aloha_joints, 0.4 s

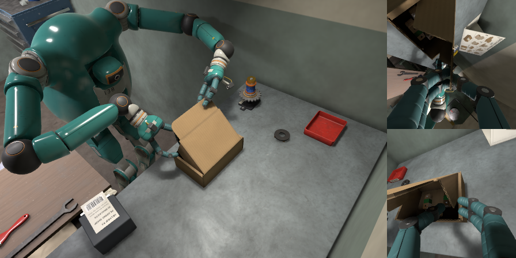R joints 69 62 -63 124 -150 75 13, 542 -166 956, 76 6 -65, -19 -93 -31, 24, tips 0 -21 145, 12 20 147, -12 20 147. L joints 75 46 -55 76 -45 49 -27, 575 -11 1041, 8 -94 -34, 64 -21 74, 0, tips 0 7 144, 12 -7 146, -12 -7 146. Torso joints 474. Base. Camera 904 -580 1614, -39 57 -72, 88 47 -10
[1.305, 0.806, -0.952, 1.330, -0.793, 0.848, -0.475, 0.00, 0.000, 0.007, 0.144, 0.012, -0.007, 0.146, -0.012, -0.007, 0.146, 1.198, 1.082, -1.101, 2.172, -2.622, 1.306, 0.222, 0.19, 0.000, -0.021, 0.145, 0.012, 0.020, 0.147, -0.012, 0.020, 0.147, 0.474, 0.000, 0.000, 0.000]

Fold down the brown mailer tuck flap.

[1.302, 0.805, -0.952, 1.328, -0.792, 0.849, -0.478, 0.00, 0.000, -0.018, 0.129, 0.012, 0.015, 0.134, -0.012, 0.013, 0.135, 1.024, 0.997, -0.887, 2.190, -2.662, 1.404, 0.082, 0.19, 0.000, -0.020, 0.145, 0.012, 0.020, 0.147, -0.012, 0.020, 0.147, 0.474, 0.000, 0.000, 0.000]
